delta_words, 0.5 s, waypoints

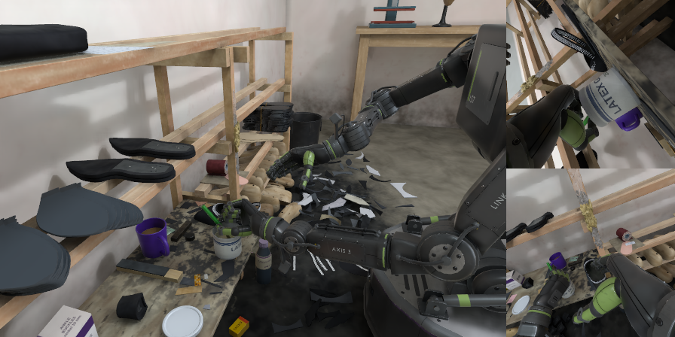R 85 403 794, -57 58 -59, -72 1 70, 96, tips 15 -10 123, 21 104 124, 4 104 125, -13 105 122, -28 103 103. L -106 476 690, -100 2 -9, 9 1 -100, 0, tips 18 -35 106, 19 -55 107, 7 -44 68, -10 -41 60, -22 -40 54. Camera 871, -1 42 91, 100 1 0

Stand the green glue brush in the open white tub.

R down 1 near 1 tipaway 0t500500500i500499501m500500500r500500500l500500501 L up 1 open 7t500506501i499494500m500500500r500500500l500499500
